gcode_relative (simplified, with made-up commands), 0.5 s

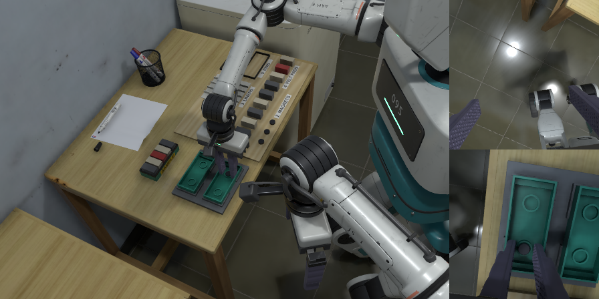R 493 -167 34, 0 0 -100, 82 -57 0, 26. L 385 214 299, 0 0 -100, 0 -100 0, 128. Base. Camera 493 542 1036, 0 -62 -79, -99 13 -10

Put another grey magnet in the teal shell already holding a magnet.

T1 G91 G1 X-44.0 Y-40.0 Z27.4 A-0.4 B0.2 C0.0 S28.8
